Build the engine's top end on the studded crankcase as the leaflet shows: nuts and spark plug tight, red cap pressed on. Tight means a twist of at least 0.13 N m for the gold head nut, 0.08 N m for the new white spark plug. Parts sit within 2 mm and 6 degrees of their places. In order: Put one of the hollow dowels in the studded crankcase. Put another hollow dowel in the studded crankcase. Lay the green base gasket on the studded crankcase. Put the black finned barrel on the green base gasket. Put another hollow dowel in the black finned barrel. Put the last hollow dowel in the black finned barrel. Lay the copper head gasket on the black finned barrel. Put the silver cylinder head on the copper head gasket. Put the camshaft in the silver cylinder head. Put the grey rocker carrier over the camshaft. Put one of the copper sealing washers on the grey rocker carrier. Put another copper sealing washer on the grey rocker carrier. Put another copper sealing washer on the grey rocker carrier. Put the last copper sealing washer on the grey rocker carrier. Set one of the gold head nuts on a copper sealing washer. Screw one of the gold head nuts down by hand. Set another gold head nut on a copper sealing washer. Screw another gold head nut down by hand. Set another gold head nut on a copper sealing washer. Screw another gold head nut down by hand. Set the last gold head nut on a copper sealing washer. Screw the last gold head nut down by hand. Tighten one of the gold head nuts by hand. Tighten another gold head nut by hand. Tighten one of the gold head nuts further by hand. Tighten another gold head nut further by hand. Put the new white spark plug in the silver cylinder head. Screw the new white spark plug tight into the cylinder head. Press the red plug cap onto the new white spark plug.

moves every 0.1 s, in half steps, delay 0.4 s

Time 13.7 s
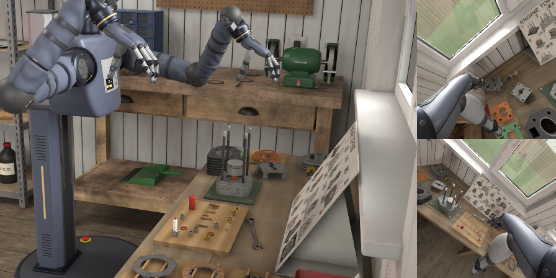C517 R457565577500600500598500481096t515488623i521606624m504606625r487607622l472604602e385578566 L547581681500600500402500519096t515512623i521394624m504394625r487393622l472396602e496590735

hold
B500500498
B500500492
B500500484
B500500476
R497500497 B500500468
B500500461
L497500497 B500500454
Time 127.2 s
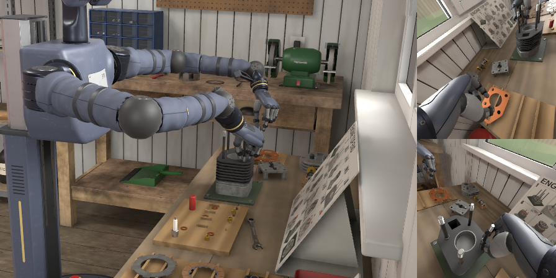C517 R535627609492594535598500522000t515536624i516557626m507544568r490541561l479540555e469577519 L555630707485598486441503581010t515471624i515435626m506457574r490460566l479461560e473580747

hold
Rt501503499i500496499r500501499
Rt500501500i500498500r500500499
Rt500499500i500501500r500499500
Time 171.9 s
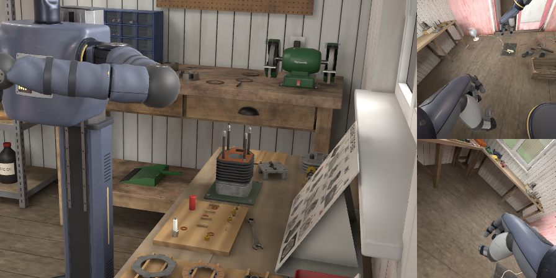C517 R269614521500600500483500401010t515529624i515564625m507544574r490540566l479539560e256558625 L375598504497594533589488544024t516480606i516427607m506456575r490459566l479461559e475559514

R501500499 B497500498
B489500500
B478500501
B467500501
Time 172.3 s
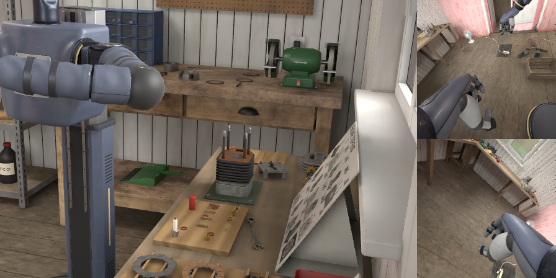C517 R264614528500600500478500402010t515529624i515564625m507544574r490540566l479539560e256558631 L369598505498594534591488539024t516480606i516427607m506456575r490459566l479461559e470559511

B457500500
L502496504 B449500500
B443500500
B439500501
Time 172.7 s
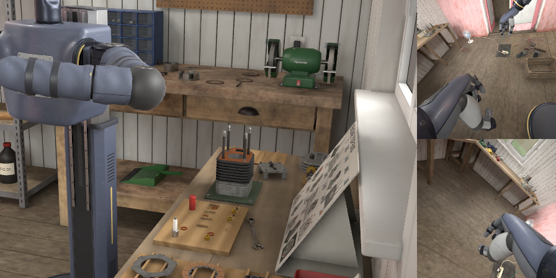C517 R267614533500600501478501402010t515529624i515564625m507544574r490540566l479539560e260558639 L371599511499594534591487539024t516480606i516427607m506456575r490459566l479461559e474559520

B437500501
B436500501
B438500500
B443500500
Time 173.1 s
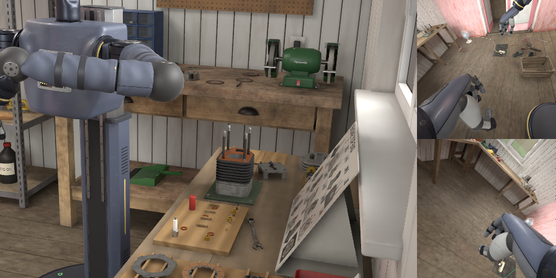C517 R276614555500600500478500402010t515529624i515564625m507544574r490540566l479539560e270558661 L381598532498594534591488539024t516480606i516427607m506456575r490459566l479461559e485559542

B450500500
B458500500
B467500500
B478500500
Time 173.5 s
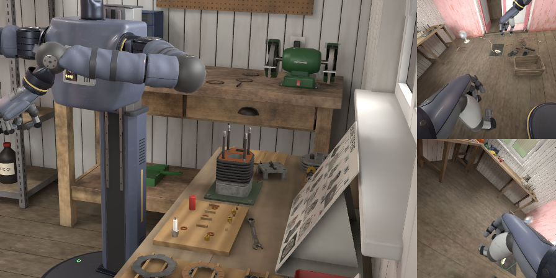C517 R288614581500600500478500402010t515529624i515564625m507544574r490540566l479539560e282558686 L393598558498594533591488539024t516480606i516427607m506456575r490459566l479461559e496559567

B490500500
B498500503
B500500509
B500500517
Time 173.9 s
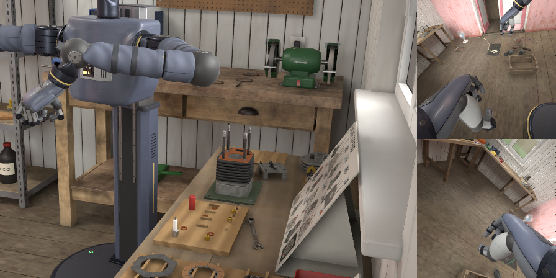C517 R296613597500600500478500402010t515529624i515564625m507544574r490540566l479539560e288558700 L400598574498594533591488539024t516480606i516427607m506456575r490459566l479461559e502559581

B500500525
R504496501 B501500533
R503500497 L503500500 B500500540
B500500546
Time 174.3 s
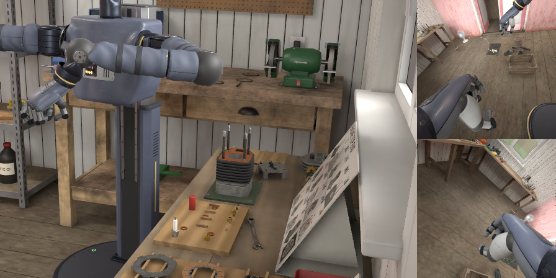C517 R297614595500600500480500402010t515529624i515564625m507544574r490540566l479539560e288558697 L402598574498594534590487541024t516480606i516427607m506456575r490459566l479461559e505559583

B500500552
B500500558
R503498500 B500500563
L503500500 B500500568
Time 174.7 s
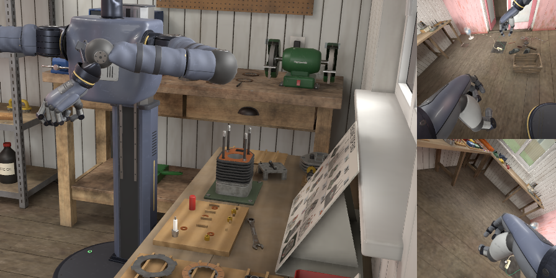C517 R310614581500600500491500400010t515529624i515564625m507544574r490540566l479539560e289558680 L416598572494594533585488551024t516480606i516427607m506456575r490459566l479461559e519559593

B500500572
B500500575
B500500578
B500500580
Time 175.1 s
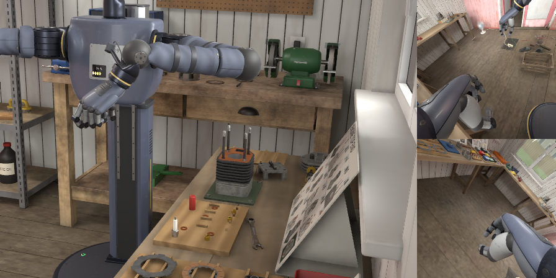C517 R333614561500600500509500400010t515529624i515564625m507544574r490540566l479539560e295558653 L440598572488594531575488565024t516480606i516427607m506456575r490459566l479461559e537559613

B500500581
B500500581
B500500581
B500500580
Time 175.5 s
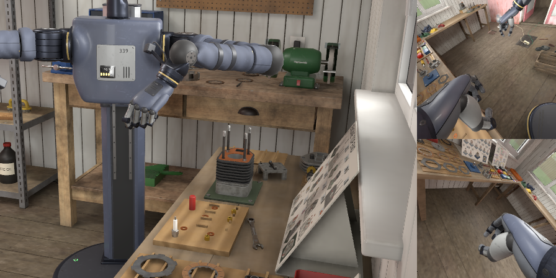C517 R368614543500600500532500405010t515529624i515564625m507544574r490540566l479539560e310558622 L469598578481594528557488581024t516480606i516427607m506456575r490459566l479461559e554559641

B500500577
B500500574
B500500571
B500500567
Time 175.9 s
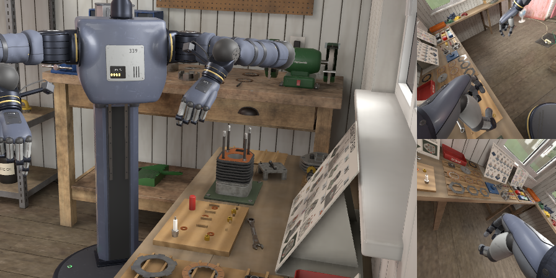C517 R409614532500600500555500416010t515529624i515564625m507544574r490540566l479539560e332558595 L498598592475594522535488593024t516480606i516427607m506456575r490459566l479461559e565559674

B500500562
B500500557
B500500551
B500500544
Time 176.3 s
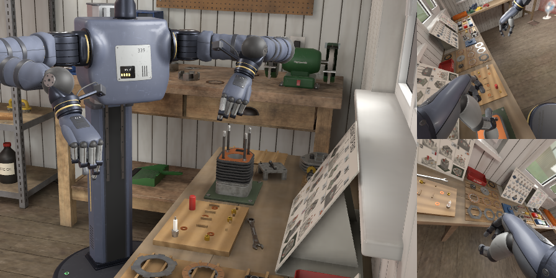C517 R447614532500600500572500431010t515529624i515564625m507544574r490540566l479539560e357558576 L520598610470594516513488598024t516480606i516427607m506456575r490459566l479461559e567559704

R497500500 L499500499 B500500537
B500500530
B500500523
R499500499 B500500515
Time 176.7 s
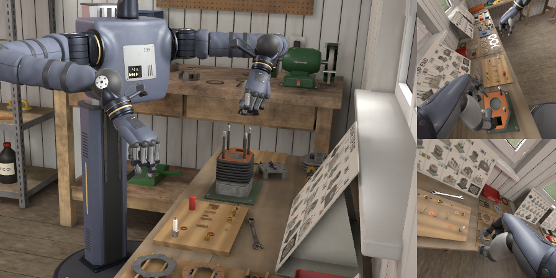C517 R475614538500600500583500444010t515529624i515564625m507544574r490540566l479539560e378558566 L534598627468594510496488599024t516480606i516427607m506456575r490459566l479461559e564559726

R497500497 L497500497 B500500507
hold
L499498499
hold
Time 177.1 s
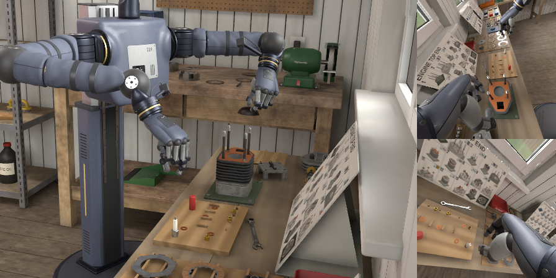C517 R488614542500600500588500452010t515529624i515564625m507544574r490540566l479539560e388558563 L539598636467594508488488598024t516480606i516427607m506456575r490459566l479461559e561559736

hold
hold
Lt500501503i500496503m500500502
Lt501513512i499482507m499496513r499500509l500500502
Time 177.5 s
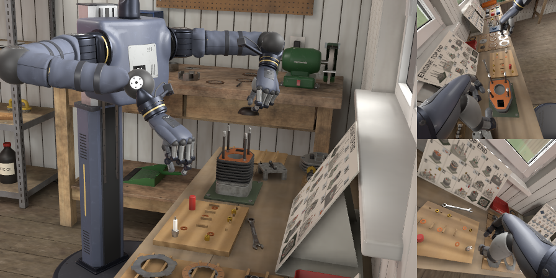C517 R489614542500600500588500452010t515529624i515564625m507544574r490540566l479539560e388558563 L539598637467594508487488598024t516480606i516427607m506456575r490459566l479461559e561559736

Lt501530514i501465506m498468537r497486535l500498521
Lt500545504i503458500m498436537r496448548l496473543
Lt497543489i505462492m499422518r496418531l490433536
Lm500446499r499431508l490420507
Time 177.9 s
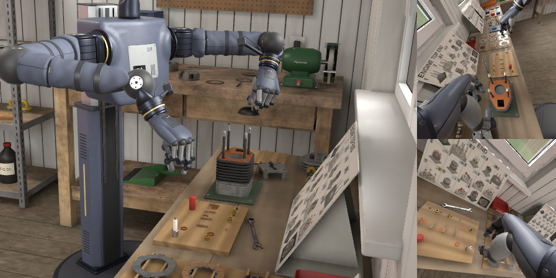C517 R489614542500600500588500452010t515529624i515564625m507544574r490540566l479539560e388558563 L539598637467594508487488598026t516481608i516424609m506456576r490460566l479461559e561559736

Lt499513490m500475494r502457490l493443485
Lm500490496r502483491l500477484
Lt501501499i501501501m500498500r501496499l502497497
L503490503t500491508i501509509m500508508r500511509l503508507
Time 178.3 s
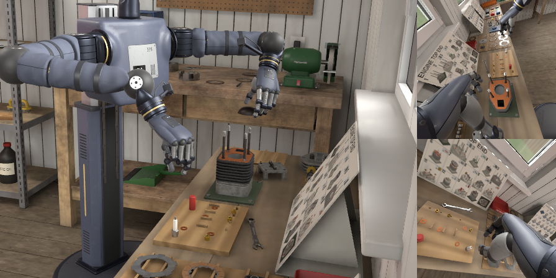C517 R489614542500600500588500452010t515529624i515564625m507544574r490540566l479539560e388558563 L539598637467594508487488598096t516527614i519376610m504387615r486398616l472418606e561559736

L510478507499502499500t500487510i500511510m500512510r500511509l502507507
L528492520496506496500t500487509i500512509m500512509r500512509l501508507
L551522536493512493500t500491505i500514509m500512507r500505503
L566542546491514492500i500506504m500506504r500505503l500504503
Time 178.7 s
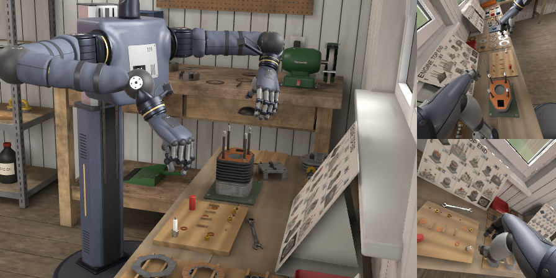C517 R489614542500600500588500452010t515529624i515564625m507544574r490540566l479539560e388558563 L539598637467594508487488598096t515536607i521372608m504372610r488372607l470380589e561559736

L572550549490514491500t500497502i500506504m500505503r500505503l500504503
L572552549490514491500t500496502i500503501
L570552547490516491500t500498501e488516543
L570552547490516491500t500499500i500505502m500502501e488516537
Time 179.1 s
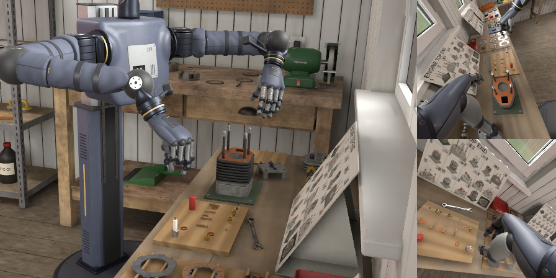C517 R489614542500600500588500452010t515529624i515564625m507544574r490540566l479539560e388558563 L548599642471596506493492599096t515521618i521387620m504388622r488385617l471389598e560562744

L572552549490516491500t500498501i500500501m499500500
L572552549491516489500t500495501i500501500m500501500
L572552549491516489500t500499500i500499499m500499499
L572552549490514491500t500500501
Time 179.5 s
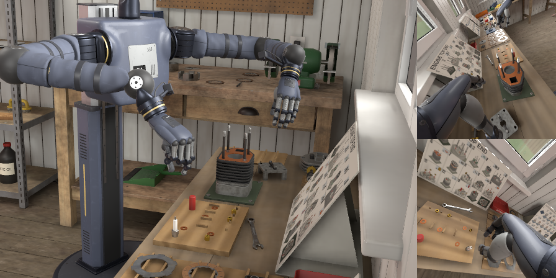C517 R489614542500600500588500452010t515529624i515564625m507544574r490540566l479539560e388558563 L564610653478598501504500600096t515517620i521391622m504391624r488390620l471393600e557567754

L572552549490514491500m500499500
L570552547491516489500
L572552546489516488500t500499500
L567552545490514491500e503520479
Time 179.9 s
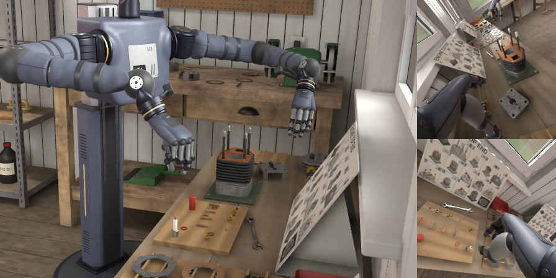C517 R489614542500600500588500452010t515529624i515564625m507544574r490540566l479539560e388558563 L580622663485599495517507598096t515515621i521392623m504391624r488390620l471393600e555572757

L559552539491512492500
L540548528495510493500
L516540512
L504524501
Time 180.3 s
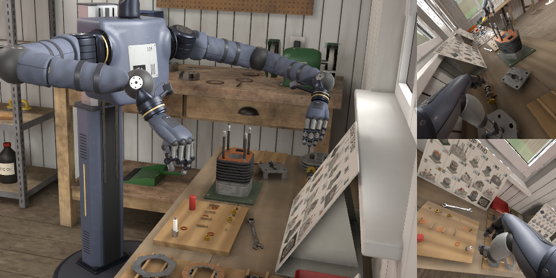C517 R489614542500600500588500452010t515529624i515564625m507544574r490540566l479539560e388558563 L597634674492599488528514595096t515515622i521392622m504390624r488390620l471393600e555578755

hold
L500500500
hold
hold
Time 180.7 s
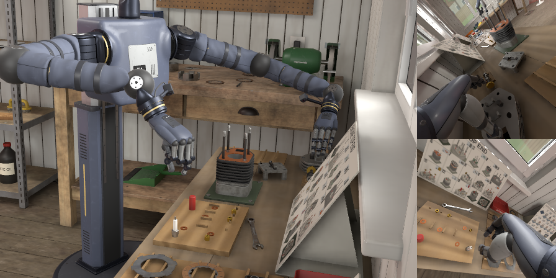C517 R489614542500600500588500452010t515529624i515564625m507544574r490540566l479539560e388558563 L604644679494599485534516593096t515515621i521392622m504390624r488390620l471393600e556582750

hold
L500514503499500499500
L500528503
L500536503
L501538501
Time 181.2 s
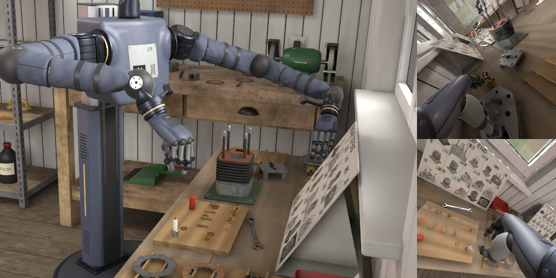C517 R489614542500600500588500452010t515529624i515564625m507544574r490540566l479539560e388558563 L604644679494599486534516593096t515515621i521392622m504390624r488390620l471393600e556582750

L500532500
L499522499
L500510500
hold
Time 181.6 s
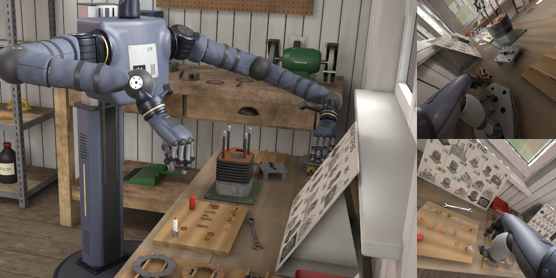C517 R489614542500600500588500452010t515529624i515564625m507544574r490540566l479539560e388558563 L604651679495599485534516593096t515515621i521392622m504390624r488390620l471393600e555585748

hold
hold
Lt500496502i500503502m500505501r500505502l500504503
hold
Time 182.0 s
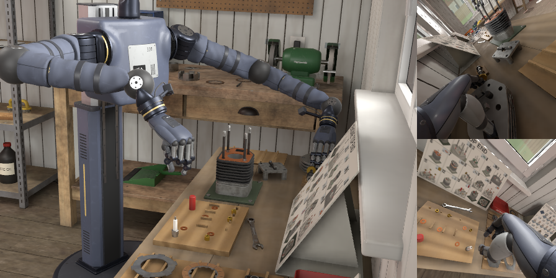C517 R489614542500600500588500452010t515529624i515564625m507544574r490540566l479539560e388558563 L604654679495599485534516593096t515515621i521392622m504390624r488390620l471393600e555587746

Lt500495502i500504502m500505501r500505501
Lt501500500i500501500m500504501r500505500l501503502
Lm500506500r500504500l501503502
Lr500505500
Lt500499500i500499500m500505500r500505500l500503502
Lt500490503i500502501m500501501r500501500l500501500
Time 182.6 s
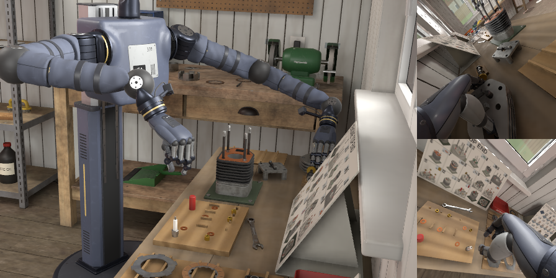C517 R489614542500600500588500452010t515529624i515564625m507544574r490540566l479539560e388558563 L604654679495599485534516593096t515514622i521393624m504396625r488396622l472397603e555587746

Lt500475505i500510503m500505501r500502500
Lt501462505i499518504m500509501r500503501
Lt501461503i499519504m500513500r500507501l500499500
Lt501460503i499523505m500517500r500508501l500501501
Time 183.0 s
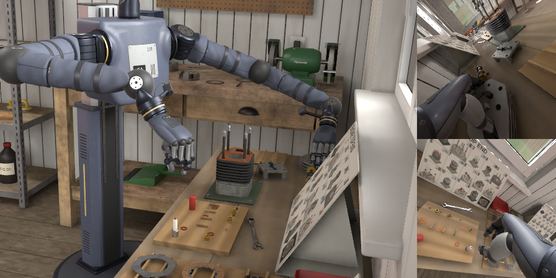C517 R489614542500600500588500452010t515529624i515564625m507544574r490540566l479539560e388558563 L604654679495599485534516593096t515514622i521393624m504400625r488401621l472402605e555587746

Lt501462502l500503502
Li500524505
Lt500462502m501517499
hold
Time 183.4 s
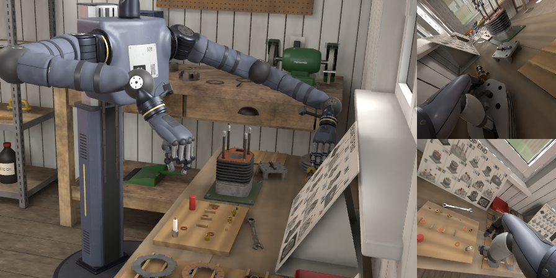C517 R489614542500600500588500452010t515529624i515564625m507544574r490540566l479539560e388558563 L604654679495599485534516593096t515507624i521394624m504399625r487399621l472400605e555587746

hold
Lt499462502r501508501l499492496
Ll498495497
Ll497495498
Ll497495497
Ll497492495
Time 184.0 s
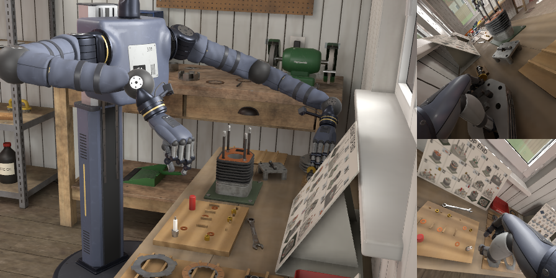C517 R489614542500600500588500452010t515529624i515564625m507544574r490540566l479539560e388558563 L604654679495599485534516593096t516508624i521394624m504399625r487400622l472402606e555587746

hold
Ll498493495
Ll498493494
hold
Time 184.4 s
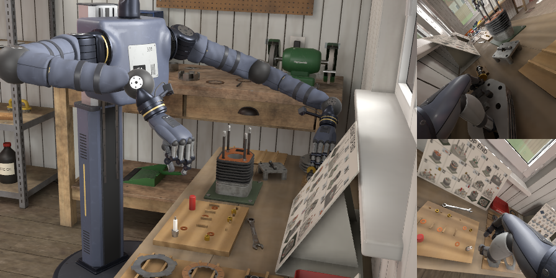C517 R489614542500600500588500452010t515529624i515564625m507544574r490540566l479539560e388558563 L604654679495599485534516593096t516508624i521394624m504399625r487400622l468394601e555587746

hold
L499488499
L499474499
L501452499
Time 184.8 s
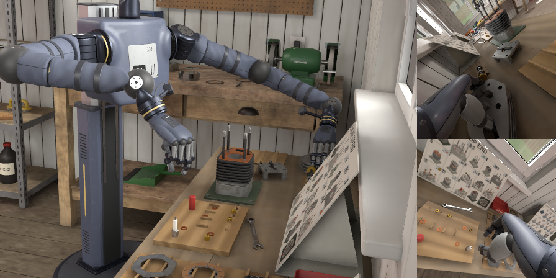C517 R489614542500600500588500452010t515529624i515564625m507544574r490540566l479539560e388558563 L604654679494599484534516593096t516508624i521394624m504399625r487400622l466386595e555587746

L499434499e505464524
L485420492
L469420480i500521504l498494495
L454430464500498500500
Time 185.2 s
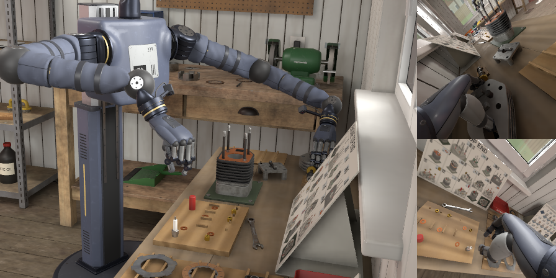C517 R489614542500600500588500452010t515529624i515564625m507544574r490540566l479539560e388558563 L604650679494599485534516593096t516508624i521394624m504399625r488400622l466385594e555585748

L442444456
L438448452
L438448452
L438448452e503480503
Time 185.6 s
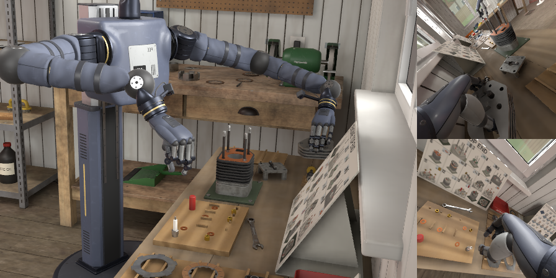C517 R489614542500600500588500452010t515529624i515564625m507544574r490540566l479539560e388558563 L598635674495599485533516593095t516508624i521396625m504399625r488400622l464380590e555578755

L437448454e503476503
L437450454
L437450454
L438450452
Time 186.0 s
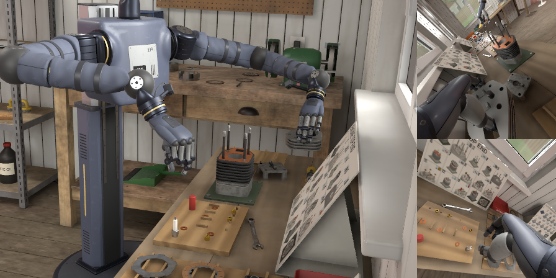C517 R489614542500600500588500452010t515529624i515564625m507544574r490540566l479539560e388558563 L584625664495599485533516593095t516508624i521396625m504399625r488400622l464379589e555574758

L438450452
L438450452
L437450454499498499500e510480474
L437448454e511476467
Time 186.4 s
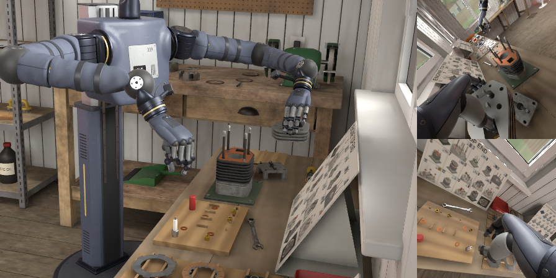C517 R489614542500600500588500452010t515529624i515564625m507544574r490540566l479539560e388558563 L571615653495599485533516593095t516508624i521396625m504399625r488400622l464379589e556571755

L437448454e511480464
L435454452e511482458
L434462451e510482450
L432472450e508484446
